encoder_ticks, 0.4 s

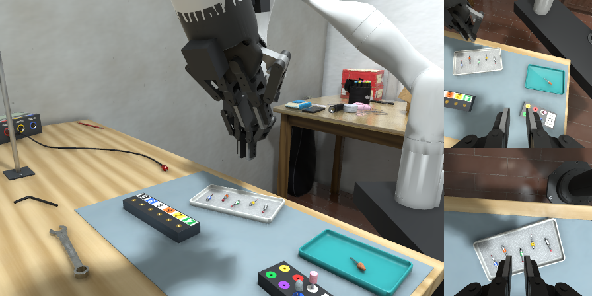R joints -25 50 -76 93 50 77 167, 501 -213 121, -1 0 -100, -71 70 1, 15. L joints 9 41 -15 55 -20 96 103, 518 51 250, -34 -39 -85, -82 58 6, 20. Camera 558 489 333, -1 -96 -29, -100 1 0
1760,2621,1187,3110,2612,2926,3953,15,2149,2517,1875,2673,1825,3136,3217,20

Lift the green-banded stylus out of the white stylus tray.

1808,2692,1226,3131,2691,2871,3990,15,2138,2637,1915,2534,1677,3233,2985,15
